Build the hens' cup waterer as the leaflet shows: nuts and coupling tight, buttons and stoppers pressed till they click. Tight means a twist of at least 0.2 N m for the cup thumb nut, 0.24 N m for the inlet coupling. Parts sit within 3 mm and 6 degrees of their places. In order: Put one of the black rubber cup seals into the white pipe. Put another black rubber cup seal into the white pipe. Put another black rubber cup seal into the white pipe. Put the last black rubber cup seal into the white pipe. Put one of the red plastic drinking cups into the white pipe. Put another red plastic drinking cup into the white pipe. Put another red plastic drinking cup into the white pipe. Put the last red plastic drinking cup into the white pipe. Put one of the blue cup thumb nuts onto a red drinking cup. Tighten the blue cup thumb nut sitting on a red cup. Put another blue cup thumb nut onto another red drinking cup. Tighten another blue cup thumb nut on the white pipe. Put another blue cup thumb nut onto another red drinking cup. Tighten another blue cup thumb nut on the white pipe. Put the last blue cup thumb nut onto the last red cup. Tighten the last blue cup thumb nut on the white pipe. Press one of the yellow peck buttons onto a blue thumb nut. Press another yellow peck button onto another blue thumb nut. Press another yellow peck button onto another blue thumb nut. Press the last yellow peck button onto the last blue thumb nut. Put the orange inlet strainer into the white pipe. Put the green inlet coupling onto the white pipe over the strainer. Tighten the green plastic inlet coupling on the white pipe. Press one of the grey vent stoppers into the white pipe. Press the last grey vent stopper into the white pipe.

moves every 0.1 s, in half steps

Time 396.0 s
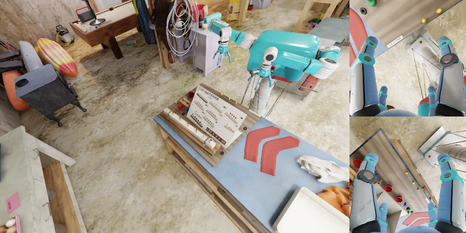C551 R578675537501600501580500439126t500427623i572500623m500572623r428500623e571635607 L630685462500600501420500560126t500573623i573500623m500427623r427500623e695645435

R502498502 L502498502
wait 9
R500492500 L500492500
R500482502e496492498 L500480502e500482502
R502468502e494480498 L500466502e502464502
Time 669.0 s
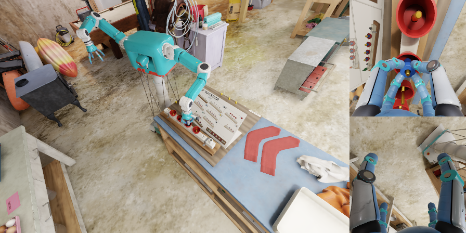C551 R303650563500600499583499445126t500427623i572500623m500572623r428500623e306595636 L497722416500600500502500400019t500516623i516500622m500484622r484500623e533656477

L500500502498604500500t501487493i486498493m504518490r516498492
L500500502498604500500t501488494i487498494m504517491r515498493
L500498502500606498500t501487493i486498493m504518490r516498492
L500500500500606498500t501485492i484498492m504520489r518497490
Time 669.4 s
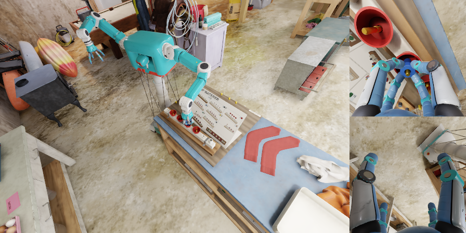C551 R303650563500600499583500445126t500427623i572500623m500572623r428500623e306595636 L497722416500600500430500429020t500516623i517500622m500484622r483500623e533655477

L500500500500604500500t501484491i481498490m504522487r520497488
L500498502498604500500t501483491i481498490m504523486r522497488
L500500502498606500500t501483491i481498490m504523486r521497488
L500500500500606500500t501485493i483498492m504520489r518497491
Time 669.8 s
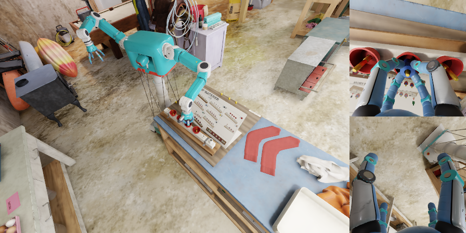C551 R303650563500600499583500445126t500427623i572500623m500572623r428500623e306595636 L497722416500600500400500500019t500516623i516500622m500484622r484500622e533654477

L500498500500604500500t501487493i485498493m504517491r515497492e498508500
L500500502498604500500t501485492i483498492m504520489r518497491
L500500502498604500500t501484491i481498490m504523487r520497489
L500500502500606498500t501483491i480498490m505524486r521497488
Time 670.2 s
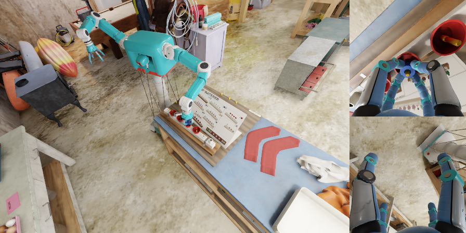C551 R303650563500600499583499445126t500427623i572500623m500572623r428500623e306595636 L497722416500600500430500571019t500516623i516500623m500484622r484500623e533654477

L500500500500606498500t501483490i480498489m505524486r521497488
L502500500500604500500t501483490i481498489m505523486r521497488
L502500502498604500500t501483490i481498489m505523486r521497488
L500500500498604500500i481498489m505523486r521497488
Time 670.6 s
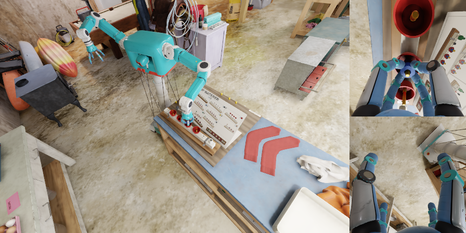C551 R303650563500600499583499445126t500427623i572500623m500572623r428500623e306595636 L497722416500600499502501600019t500516623i516500622m500484622r484500623e533653477

L500500500500598500500i481498489m505523486r521497488
L500498500500562500500t501484491i481498490m505523487r521497489
Lt501484491i481498490m505523487r521497489
Lt501486493i484498492m505520489r518497491
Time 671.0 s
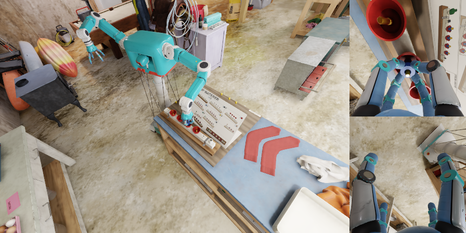C551 R303650563500600499583499445126t500427623i572500623m500572623r428500623e306595636 L497722416500600500538500592019t500516623i516500623m500484622r483500623e533653477

Lt501487493i486498493m505519490r515497492
Lt501491495i490498495m503514493r511498495
L500500500500498500500t500497498i496499498m501505498r504499498
L500500500500492500500t500501500i501500500m500499500r499500500
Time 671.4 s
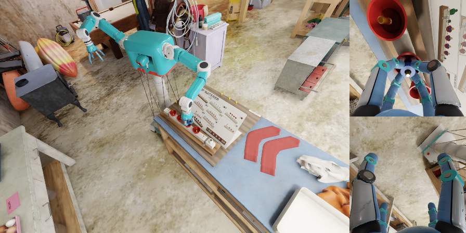C551 R303650563500600499583499445126t500427623i572500623m500572623r428500623e306595636 L497722416500600500537500593021t500517623i517500623m500483623r483500623e533653477

L502500502500476500500t500502500i502500500m500498500r498500500
L502500502500456500500t500503500i503500500m500497500r497500500
L500498500500426500500t500504500i504500500m500496500r496500500
L500498500500398500500t500504500i505500500m500495500r496500500
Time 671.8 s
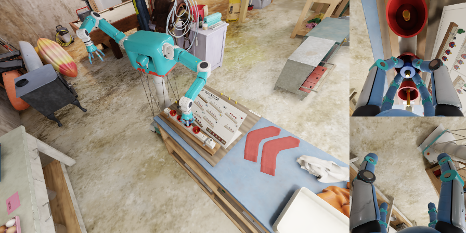C551 R303650563500600499583499445126t500427623i572500623m500572623r428500623e306595636 L497722416500600500494500600028t500521623i520500623m500479623r479500623e533653477

L500496500500384502500
L502498502502380502500m500498500
L502498502502382500500t500501500e500510502
L500498500500382500500
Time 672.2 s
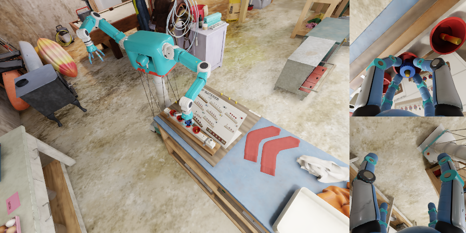C551 R303650563500600499583499445126t500427623i572500623m500572623r428500623e306595636 L497722416500600500418500557033t500523623i524500623m500477623r477500623e533654477

L500496500500382500500
L500496502502382500500
L500498502500382502500
L500498500500382502500
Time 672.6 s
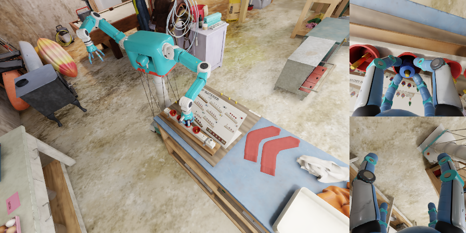C551 R303650563500600499583499445126t500427623i572500623m500572623r428500623e306595636 L497722416500600500404500472034t500523623i524500623m500477623r477500623e533655477

L502498500502382500500
L500498500502382500500
L500498502500382500500e500510502
L500498502500382500500
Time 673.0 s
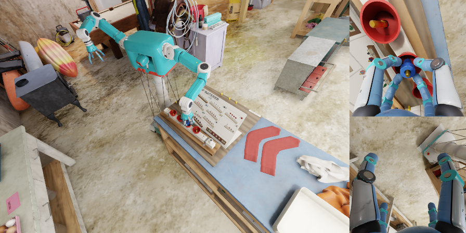C551 R303650563500600499583499445126t500427623i572500623m500572623r428500623e306595636 L497722416500600500452500412034t500523623i524500623m500477623r477500623e533656477

L500498502502382500500
L502498500502380500500
L500496500500380500500
L500498502500382500500
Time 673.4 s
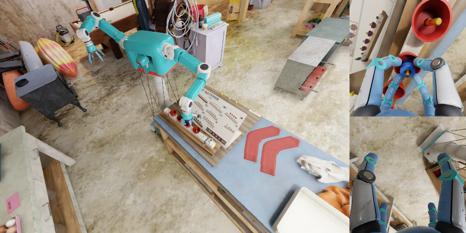C551 R303650563500600499583499445126t500427623i572500623m500572623r428500623e306595636 L497722416500600500539500408034t500523623i524500623m500477623r477500623e533657478

L500498502500382502500
L500498500502382502500e498514502
L500498500502382500500
L502498502502382500500
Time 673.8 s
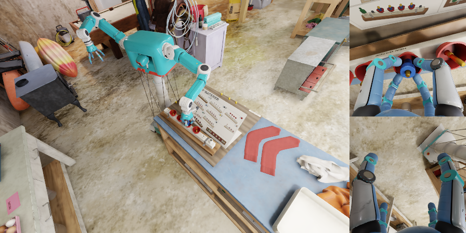C551 R303650563500600499583499445126t500427623i572500623m500572623r428500623e306595636 L497722416500600500599500483034t500523623i524500623m500477623r477500623e532659478

L500496500500382500500
L500498502500390500500
L500498502500432500500
L502498500500476500500
